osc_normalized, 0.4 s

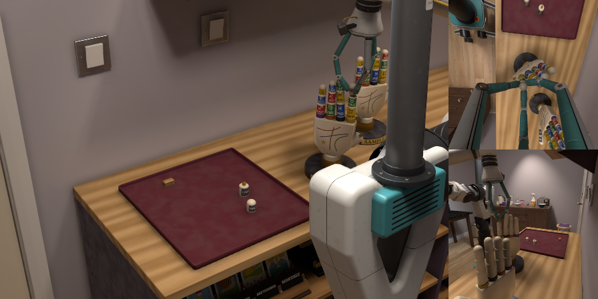R 488 -423 256, 7 2 -100, 89 -46 5, 12, tips 0 -13 198, 13 4 199, -8 6 196. Base. Camera -454 647 873, 71 -51 -49, -58 -81 -1

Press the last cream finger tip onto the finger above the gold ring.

[0.004, -0.005, 0.059, 0.000, 0.000, 0.000, 0.91, 0.000, 0.000, 0.000, 0.000, 0.000, 0.000, 0.000, 0.000, 0.000, 0.000, 0.000, 0.000]
